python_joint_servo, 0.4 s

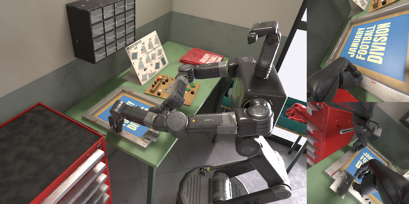R joints 74 6 -85 94 35 -96 96, 475 70 89, 2 6 -100, 98 -20 0, 15, tips 15 32 124, 21 62 126, 4 63 126, -13 63 122, -27 65 109. L joints 76 6 -66 26 82 -65 -47, 654 96 40, -7 15 -99, -49 85 16, 0, tips 12 -43 123, 21 -45 123, 5 -48 124, -12 -51 122, -28 -88 110. Torso joints 287. Base. Camera 336 986 975, 12 -78 -61, -98 -19 5
right.servo_j([1.298, 0.098, -1.484, 1.646, 0.606, -1.678, 1.683])
right.gripper.move(0.015)
right.move_thumb(0.015, 0.032, 0.124)
right.move_index(0.021, 0.062, 0.126)
right.move_middle(0.004, 0.063, 0.126)
right.move_ring(-0.013, 0.063, 0.122)
right.move_little(-0.027, 0.065, 0.109)
left.servo_j([1.332, 0.107, -1.145, 0.462, 1.439, -1.135, -0.828])
left.gripper.move(0.000)
left.move_thumb(0.012, -0.043, 0.123)
left.move_index(0.021, -0.045, 0.123)
left.move_middle(0.005, -0.048, 0.124)
left.move_ring(-0.012, -0.051, 0.122)
left.move_little(-0.028, -0.088, 0.110)
torso.move(0.287)
base.move(0.000, 0.000, 0.000)

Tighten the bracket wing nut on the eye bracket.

right.servo_j([1.310, 0.124, -1.479, 1.673, 0.629, -1.761, 1.677])
right.move_ring(-0.012, 0.062, 0.121)
right.move_little(-0.028, 0.064, 0.109)
left.servo_j([1.311, 0.098, -1.145, 0.429, 1.442, -1.123, -0.855])
left.gripper.move(0.001)
left.move_thumb(0.021, -0.082, 0.098)
left.move_index(0.019, -0.026, 0.112)
left.move_middle(0.005, -0.038, 0.118)
left.move_little(-0.027, -0.087, 0.110)
